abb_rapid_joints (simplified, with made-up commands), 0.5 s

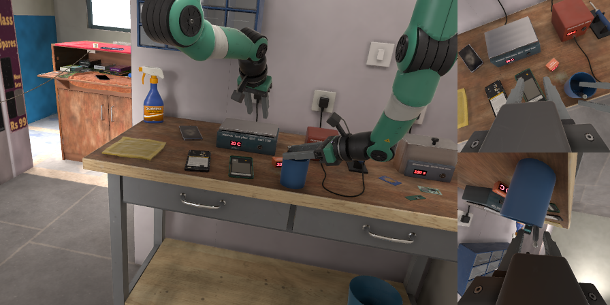R joints -3 -5 37 107 -54 20, 220 0 105, 47 80 -37, -88 42 -22, 36. L joints -29 -25 112 -16 -52 20, 269 110 193, 61 -9 -78, -25 -97 -8, 36. Torso joints 572. Base. Camera -703 37 447, 92 14 -37, 18 -98 8
T_ROB_R: MoveAbsJ [-3.3,-4.7,36.8,107.2,-53.7,19.7], v10, fine, tool0;
T_ROB_R: g_MoveTo 36.0;
T_ROB_L: MoveAbsJ [-29.4,-24.7,111.9,-16.3,-51.8,19.6], v10, fine, tool0;
T_ROB_L: g_MoveTo 36.4;
Set_torso [571.8];
Set_base [0.0,0.0,0.0];

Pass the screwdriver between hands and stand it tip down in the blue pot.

T_ROB_R: MoveAbsJ [8.4,-23.2,72.9,83.8,-52.5,42.0], v300, fine, tool0;
